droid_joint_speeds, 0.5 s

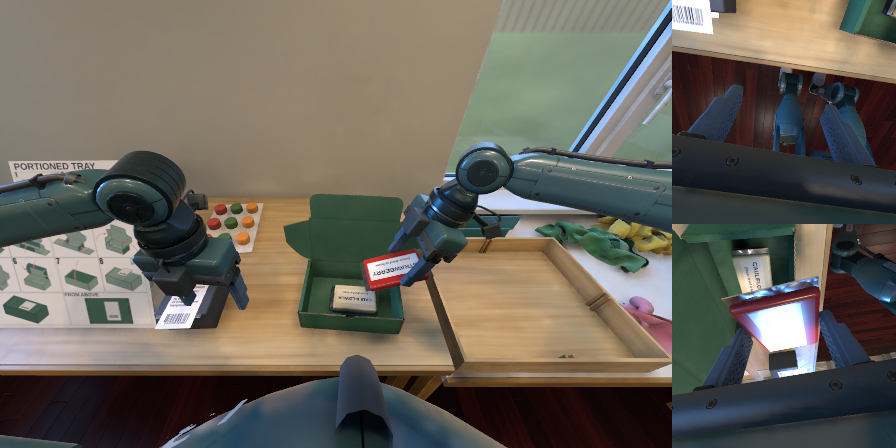R joints 94 45 -94 111 105 -70 143, 408 -94 234, -7 37 -93, -98 -18 0, 69. L joints 86 64 -78 138 95 -96 74, 303 217 242, 0 -1 -100, 0 -100 1, 80. Torso joints 447. Base. Camera 113 7 583, 75 6 -66, 8 -100 0

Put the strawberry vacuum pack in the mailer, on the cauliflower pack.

[-0.41, -0.31, -0.12, -0.41, -0.23, 0.59, 0.08, 0.43, -0.01, 0.00, -0.01, 0.00, -0.01, 0.01, 0.00, 0.27, 0.003, 0.000, 0.000, 0.000]
